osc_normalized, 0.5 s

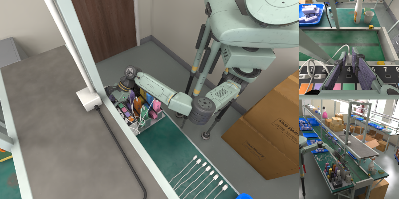R 405 -687 204, 46 -55 -69, -76 -65 0, 15. Base. Camera 831 -431 928, -57 -4 -82, -8 100 0

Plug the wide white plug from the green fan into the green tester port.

[-0.073, 0.089, 0.091, -0.001, 0.000, 0.006, 1.00, 0.000, 0.000, 0.000]
